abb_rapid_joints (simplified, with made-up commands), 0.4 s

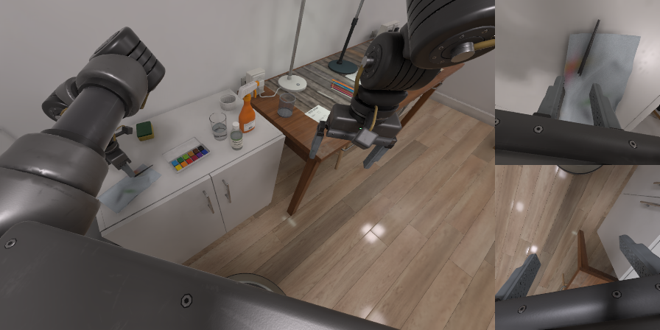R joints 131 17 -115 118 -61 29 -170, 441 -121 287, 0 0 -100, 0 100 0, 110. L joints 96 8 115 101 63 1 -43, 409 550 51, 0 1 -100, -42 -91 -1, 36. Torso joints 709. Base. Camera 123 18 617, 59 15 -79, 24 -97 0
T_ROB_R: MoveAbsJ [130.6,16.8,-114.6,117.9,-61.3,28.8,-170.0], v10, fine, tool0;
T_ROB_R: g_MoveTo 110.0;
T_ROB_L: MoveAbsJ [96.1,7.9,115.2,101.1,62.9,0.9,-42.8], v10, fine, tool0;
T_ROB_L: g_MoveTo 36.2;
Set_torso [709.1];
Set_base [0.0,0.0,0.0];

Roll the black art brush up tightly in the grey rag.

T_ROB_R: MoveAbsJ [130.6,16.6,-114.6,117.8,-61.3,28.8,-170.0], v10, fine, tool0;
T_ROB_L: MoveAbsJ [95.0,9.1,116.3,98.4,62.7,1.0,-41.1], v30, fine, tool0;
Set_base [-0.1,0.0,0.0];
